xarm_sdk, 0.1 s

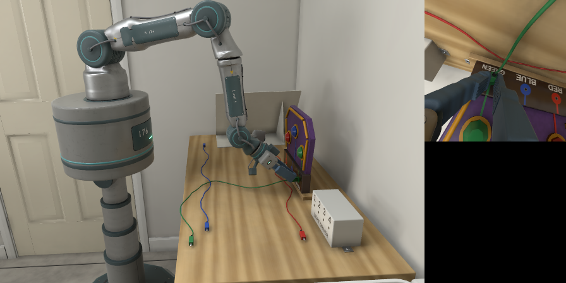R 693 69 61, 71 26 -65, -35 94 -1, 10. Base. Camera 746 -1020 562, -28 90 -32, 96 29 -3
arm.set_servo_cartesian([693.1, 69.0, 60.5, -179.0, 49.4, -158.7])
arm.set_gripper_position(95)
base.move(0.0, 0.0, 0.0)

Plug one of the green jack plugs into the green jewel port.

arm.set_servo_cartesian([691.8, 69.2, 61.1, -179.0, 49.4, -158.7])
arm.set_gripper_position(191)
base.move(0.1, 0.1, 0.0)
